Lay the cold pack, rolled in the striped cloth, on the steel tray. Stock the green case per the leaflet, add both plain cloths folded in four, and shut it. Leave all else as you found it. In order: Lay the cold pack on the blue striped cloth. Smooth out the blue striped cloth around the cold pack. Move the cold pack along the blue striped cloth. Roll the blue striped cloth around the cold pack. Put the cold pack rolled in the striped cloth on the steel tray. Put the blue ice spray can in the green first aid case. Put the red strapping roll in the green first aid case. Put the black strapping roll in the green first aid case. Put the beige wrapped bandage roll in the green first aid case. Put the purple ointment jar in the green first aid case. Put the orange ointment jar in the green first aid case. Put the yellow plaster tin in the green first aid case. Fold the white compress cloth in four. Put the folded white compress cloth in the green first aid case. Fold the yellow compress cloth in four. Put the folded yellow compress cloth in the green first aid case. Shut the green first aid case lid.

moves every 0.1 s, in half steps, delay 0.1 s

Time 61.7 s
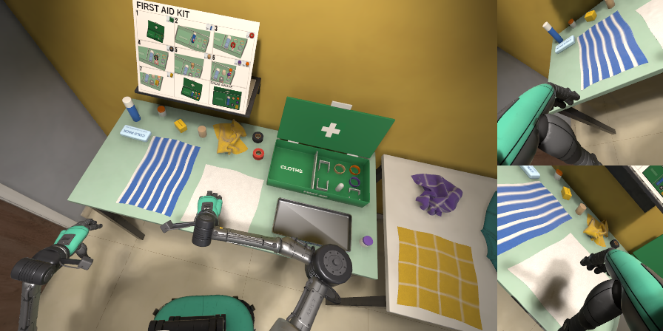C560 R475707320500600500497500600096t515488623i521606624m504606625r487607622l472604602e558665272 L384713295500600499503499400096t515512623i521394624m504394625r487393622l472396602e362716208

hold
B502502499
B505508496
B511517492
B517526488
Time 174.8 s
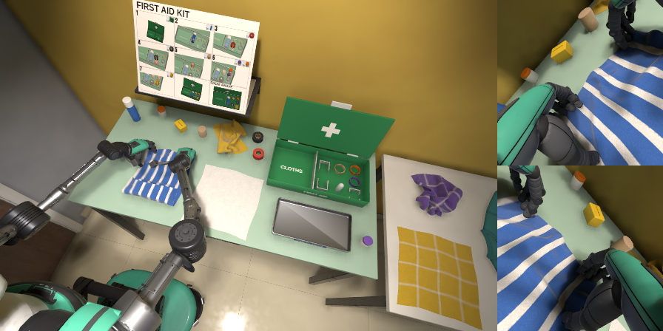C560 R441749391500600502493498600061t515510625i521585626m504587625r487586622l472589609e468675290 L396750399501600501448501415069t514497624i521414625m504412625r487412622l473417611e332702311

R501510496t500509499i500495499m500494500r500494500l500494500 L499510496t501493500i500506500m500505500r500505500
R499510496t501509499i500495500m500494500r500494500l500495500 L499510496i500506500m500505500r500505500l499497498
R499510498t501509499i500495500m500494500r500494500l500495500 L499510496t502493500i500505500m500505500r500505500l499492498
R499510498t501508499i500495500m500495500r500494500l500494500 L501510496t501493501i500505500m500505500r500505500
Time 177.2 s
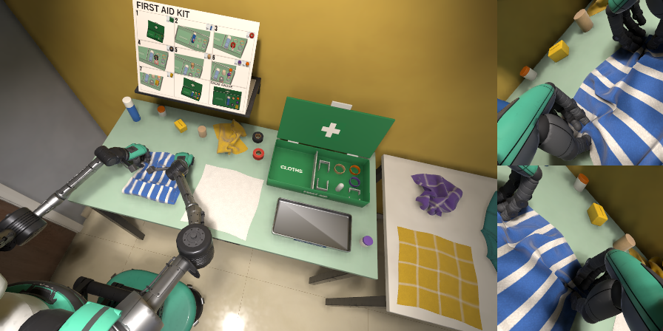C560 R439750386499600503492496600011t515537621i521563624m504563624r487562622l472564609e473675287 L396750393501600502448502415010t512473624i521448626m504449626r487452621l472409609e328706308

Ri500499500m500499500r500499500l500499500 Lt503494500m500505500r500501500
Rt500501500i500498500r500499500l500499500 Lt503492500
Rm500499500r500498500l500498500
R502512499t500501500 Lt502492500
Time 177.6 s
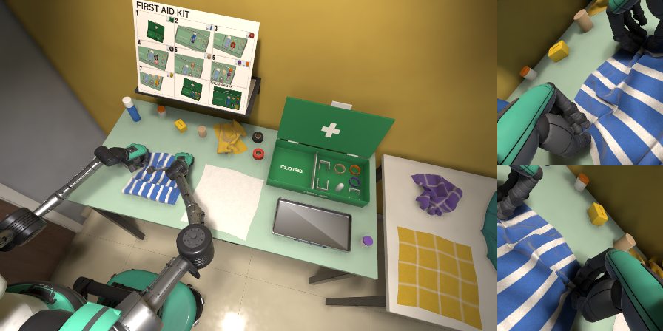C560 R439750386499600503492497600009t515538622i521561624m504562624r487560622l472562609e473675287 L396750393501600502448502415002t513470625i521453625m504453626r487453621l472409609e328706308

Ri500499500 Lt502491499
Lt502490499
Rm500499500 Lt502490499
Ri500499500 Lt502491499
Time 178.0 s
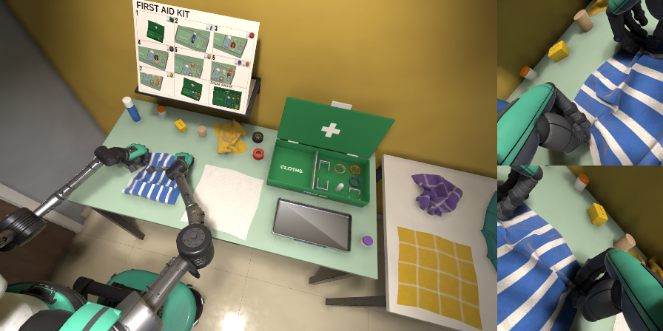C560 R439750386499600503492497600007t515539621i521560624m504562624r487559622l472561609e473675287 L396750393501600502448502415000t513466625i521452625m504453626r487453621l472409609e328706308

Rr500499500l500499500 Lt502490499
Rm500499501 Lt502490499
Lt502490497i500502499m500503498
Rt500500501 Lt502485495i500505498m500504498
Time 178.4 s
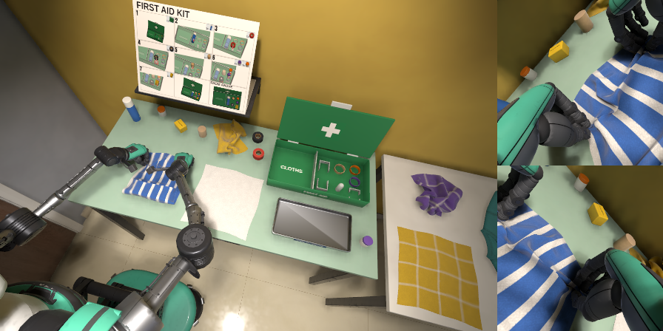C560 R439750386499600503492497600005t515539621i521559624m504560624r487558622l472560609e473675287 L396749393501600502448502415000t513464626i521451625m504452627r487453621l472409609e328706308

Rt500501500i500499500r500499500 Lt503483494i499507497m501505497
Rl500499500
Rt501508498i500495499m500498500 Lt503477492i499510496m501506497l501501500
R502510499t502516493i500491497m500495498 L500510500t505468486i498515493m501509495
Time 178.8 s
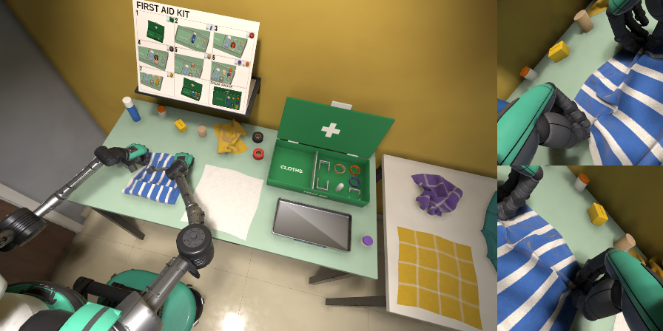C560 R439750386499600503492497600002t516541621i521558623m504559624r487557622l472559609e473675287 L396750393501600502448502415000t513463626i521451625m504452626r487453621l472410609e328706308

Rt502517493i500491497r500499500l500499500 Lt505466485i498516493l500501500
Rt502516493i499490497m500496499r500498500l500498500 L500508500l500502501
hold
Rt502516493m500496500r500498500
